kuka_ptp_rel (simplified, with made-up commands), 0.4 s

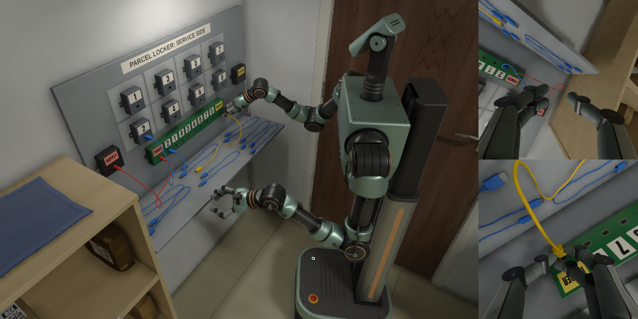R joints 20 28 112 16 -85 -35, 623 -384 992, 71 -16 -68, 57 71 42, 0, tips 0 -11 145, 12 14 147, -12 -1 142. L joints -6 7 132 13 -60 -68, 553 213 978, 90 -17 -40, -1 91 -41, 26, tips 0 22 145, 12 -22 147, -12 -21 146. Torso joints 681. Base. Camera 281 1025 1849, 16 -76 -62, -98 -17 -5

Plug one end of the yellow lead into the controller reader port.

R: PTP_REL {A1 1.90, A2 -0.50, A3 -3.27, A4 -0.75, A5 1.83, A6 -4.82}
R: GRIP(0.0)
